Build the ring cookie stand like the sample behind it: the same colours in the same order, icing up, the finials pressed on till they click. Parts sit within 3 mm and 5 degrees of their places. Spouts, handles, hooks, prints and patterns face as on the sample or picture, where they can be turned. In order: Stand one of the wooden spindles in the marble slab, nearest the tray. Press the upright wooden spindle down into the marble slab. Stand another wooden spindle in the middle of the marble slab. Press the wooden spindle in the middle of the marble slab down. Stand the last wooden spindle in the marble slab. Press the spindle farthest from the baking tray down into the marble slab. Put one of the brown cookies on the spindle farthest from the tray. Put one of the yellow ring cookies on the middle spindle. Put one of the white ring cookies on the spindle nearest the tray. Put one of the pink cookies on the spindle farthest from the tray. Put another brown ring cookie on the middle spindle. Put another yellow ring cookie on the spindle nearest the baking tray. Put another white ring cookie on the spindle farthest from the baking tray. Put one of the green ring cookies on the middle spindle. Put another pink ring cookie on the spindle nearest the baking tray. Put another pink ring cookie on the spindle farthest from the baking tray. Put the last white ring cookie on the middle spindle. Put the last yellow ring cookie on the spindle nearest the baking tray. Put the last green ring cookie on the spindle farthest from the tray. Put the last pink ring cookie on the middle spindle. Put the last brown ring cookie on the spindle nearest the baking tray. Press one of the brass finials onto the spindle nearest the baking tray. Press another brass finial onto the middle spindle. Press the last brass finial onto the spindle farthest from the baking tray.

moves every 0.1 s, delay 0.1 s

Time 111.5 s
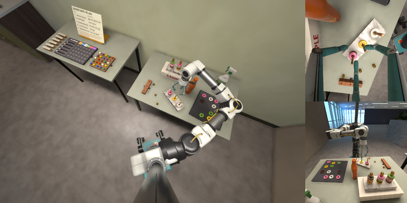C569 R561716363500600501429500430058t500465699i530518699m469518699e625658302

R569510472500504500500
R570511475500504499500
R571513480500504499500
R571515483500504499500
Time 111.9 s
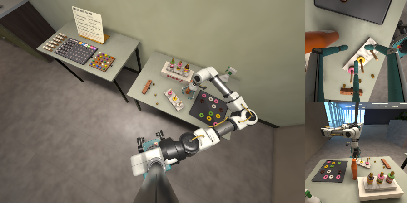C569 R584720354500600500426500433058t500465699i530518699m469518699e636653283

R570520488500504500500
R568526492500504500500
R566533495500504500500
R564538499e504497483
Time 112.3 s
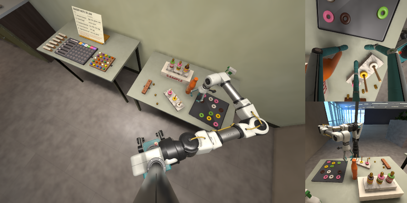C569 R605727351499600500423499436058t500465699i530518699m469518699e640648269

R562540502500503499500
R558541503501503499500
R549541504501503499500
R538541503
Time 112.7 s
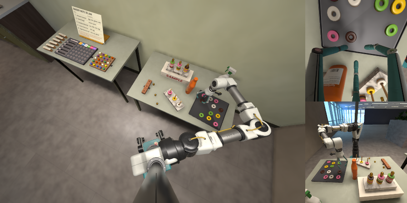C569 R624739352499600500421499439058t500465699i530518699m469518699e641648266

R525535502
R513529501
R505518500
hold
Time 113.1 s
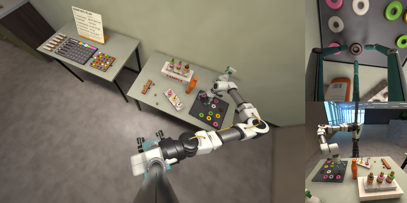C569 R632751353500600500420500440058t500465699i530518699m469518699e640649267

R500503499500501500500
hold
hold
hold
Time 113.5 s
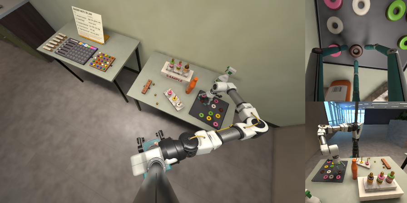C569 R632752353500600500420500440058t500465699i530518699m469518699e640649268

R498503499t500502500i498498500m502499500
R498507499t500504500i496497500m504498500
R498509499t500504500
R499507499t500504500i496498500m504498500
Rt500504500i496498500m504498500
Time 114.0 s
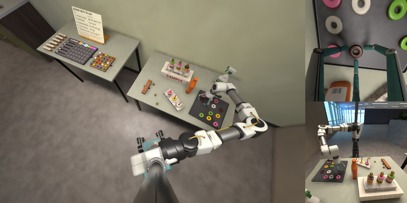C569 R632754353500600500420500440051t500468699i528516699m472516699e640650269

Rt500504500i496498500m504498500
Rt500504500i496498500m504498500
R499497498t500504500i496497500m504498500
R497484497t500502499i497498499m503498499
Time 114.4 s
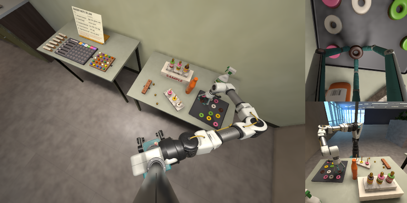C569 R632755353500600500420500440041t500473699i523514700m477514700e640650269

R492469496t500506498i492495497m508495497
R479457492501499500500t500508498i489493497m510493497
R465452487i490494497
R450454482500498500500e503496485
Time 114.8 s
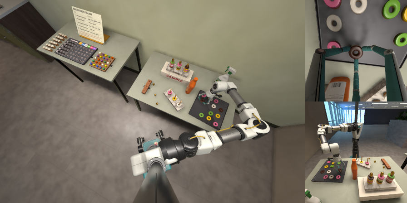C569 R629748351500600500420500440039t500473699i522513699m478513699e640648267

R440457480m509495497
R434460482499498500500
R430461485499498500500
R429462490499497500500
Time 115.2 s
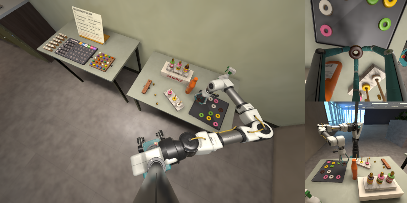C569 R612735347500600500421500439039t500474699i522513699m478513699e641647263

R428462494500497500500
R428462500
R427465505500498500500
R426471511500497500500
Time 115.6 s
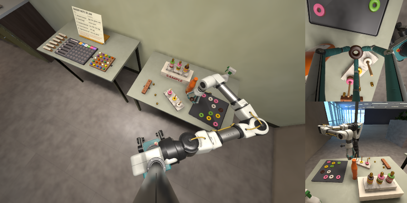C569 R590724345500600501423501437039t500474699i522513699m478513699e640649269

R426480516
R427488521500497501500
R432496523
R445502521
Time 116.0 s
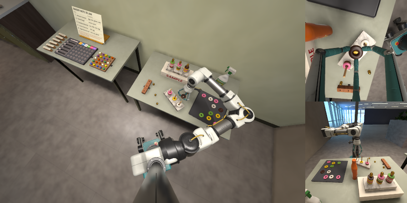C569 R569718350500600500424501434039t500474699i522513699m478513699e634654287

R460506516500499500500
R476506509500499500500i491493497m509494498
hold
hold
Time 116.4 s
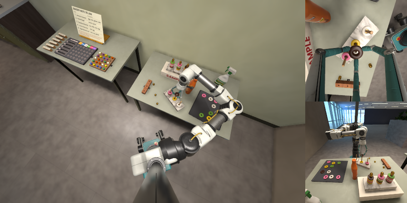C569 R557720355500600500425500434039t500474699i522513699m478513699e626659301

hold
hold
R500510499
R500523499
R501538499
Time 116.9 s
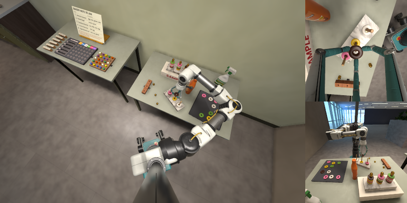C569 R556720356500600500425500433039t500473699i522513699m478513699e626660301

R500547499e502507496
R500549499e501508497
R500546499e501506498
R500536499
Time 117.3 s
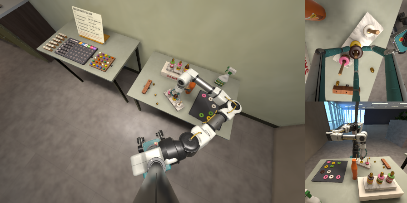C569 R556733355500600500425500433039t500473699i522513699m478513699e626662301

R499525499
R499513499
hold
hold
